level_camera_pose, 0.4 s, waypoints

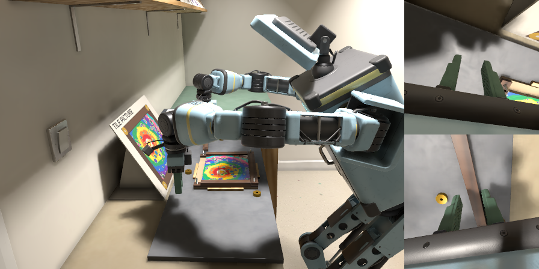R -9 470 1453, 0 100 1, -100 0 3, 33. L -96 486 914, 0 100 0, -1 0 100, 34. Base. Camera 558, -2 33 94, 100 5 0
R498617613500600501400500503033 L476621478500600500499500600034 B500500500

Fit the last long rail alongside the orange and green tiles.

R498629613500600501400500503033 L476621479
